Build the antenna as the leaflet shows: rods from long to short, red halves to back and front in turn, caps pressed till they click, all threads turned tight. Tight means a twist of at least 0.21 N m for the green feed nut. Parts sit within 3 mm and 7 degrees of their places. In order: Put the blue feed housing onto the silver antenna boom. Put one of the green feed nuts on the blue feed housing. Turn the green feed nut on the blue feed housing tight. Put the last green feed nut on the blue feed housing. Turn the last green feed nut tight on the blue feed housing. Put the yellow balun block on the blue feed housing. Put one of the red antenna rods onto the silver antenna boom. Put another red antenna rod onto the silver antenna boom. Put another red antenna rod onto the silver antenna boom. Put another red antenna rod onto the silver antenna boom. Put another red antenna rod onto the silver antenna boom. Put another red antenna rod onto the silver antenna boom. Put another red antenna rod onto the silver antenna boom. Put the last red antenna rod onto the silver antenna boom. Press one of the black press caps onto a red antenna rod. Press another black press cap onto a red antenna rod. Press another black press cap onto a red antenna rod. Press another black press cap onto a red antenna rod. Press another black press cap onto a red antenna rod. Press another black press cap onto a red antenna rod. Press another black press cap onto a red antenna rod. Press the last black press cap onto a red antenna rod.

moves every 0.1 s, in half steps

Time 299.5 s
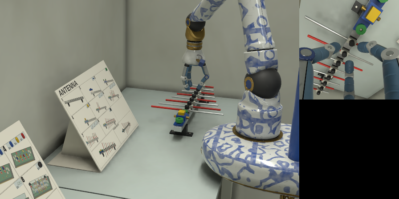C519 R543625679500600501404499529035t500474646i522513647m478513646e573518619

R517442468
R512462478
R506484490
hold
R500500500498500500500
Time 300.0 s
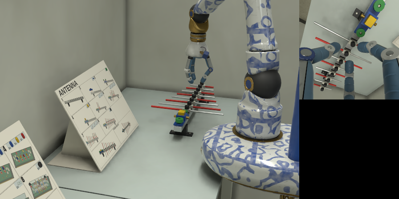C519 R545618675500600501404500529035t500474646i522513647m478513646e577515612

hold
hold
hold
hold
hold
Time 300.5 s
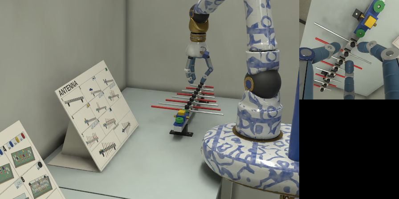C519 R545618675500600500404500529035t500474646i522513647m478513646e577515612

hold
hold
